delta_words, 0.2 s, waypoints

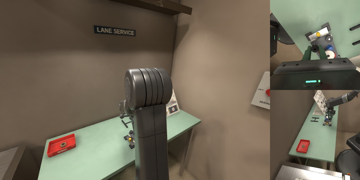R 5 523 557, 0 100 0, -16 0 99, 26. Base. Camera 606, 0 35 94, 100 0 0

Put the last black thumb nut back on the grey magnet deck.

R right 1 down 10 ccw 27 close 26 B500500500
